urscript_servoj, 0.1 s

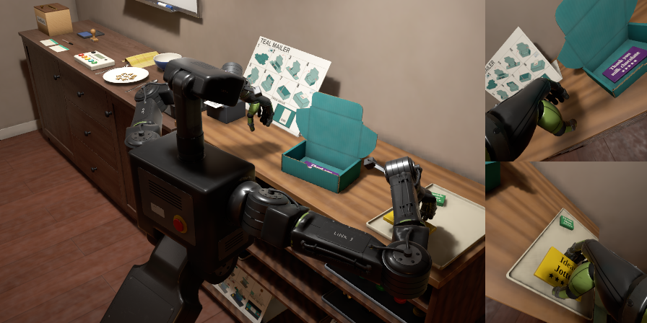R joints 72 85 -62 119 69 -72 43, 443 -388 55, 0 0 -100, 99 -13 0, 70, tips 16 3 124, 21 88 126, 4 87 126, -13 87 122, -27 85 109. L joints 93 51 -68 114 71 -89 52, 488 182 136, 0 0 -100, -99 15 0, 47, tips 15 -16 124, 21 -78 125, 4 -78 125, -13 -79 121, -27 -80 109. Torso joints 318. Base. Camera -675 -811 878, 64 59 -50, 67 -74 -1
servoj([1.2640, 1.4797, -1.0854, 2.0806, 1.1983, -1.2631, 0.7568]) # right
rq_move(70) # right
set_thumb([0.016, 0.003, 0.124]) # right
set_index([0.021, 0.088, 0.126]) # right
set_middle([0.004, 0.087, 0.126]) # right
set_ring([-0.013, 0.087, 0.122]) # right
set_little([-0.027, 0.085, 0.109]) # right
servoj([1.6178, 0.8846, -1.1939, 1.9828, 1.2435, -1.5499, 0.8999]) # left
rq_move(131) # left
set_thumb([0.015, -0.016, 0.124]) # left
set_index([0.021, -0.078, 0.125]) # left
set_middle([0.004, -0.078, 0.125]) # left
set_ring([-0.013, -0.079, 0.121]) # left
set_little([-0.027, -0.080, 0.109]) # left
set_torso([0.318])
set_base([0.000, 0.000, 0.0000])

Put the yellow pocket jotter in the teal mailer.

servoj([1.3957, 1.3706, -1.0762, 2.0763, 1.2370, -1.4183, 0.7852]) # right
rq_move(109) # right
set_thumb([0.015, 0.018, 0.124]) # right
set_index([0.021, 0.082, 0.126]) # right
set_middle([0.004, 0.082, 0.125]) # right
set_ring([-0.013, 0.084, 0.122]) # right
set_little([-0.027, 0.086, 0.109]) # right
servoj([1.6254, 0.8838, -1.1976, 1.9790, 1.2485, -1.5498, 0.8985]) # left
set_thumb([0.015, -0.017, 0.124]) # left
set_index([0.021, -0.077, 0.125]) # left
set_middle([0.004, -0.077, 0.125]) # left
set_torso([0.316])
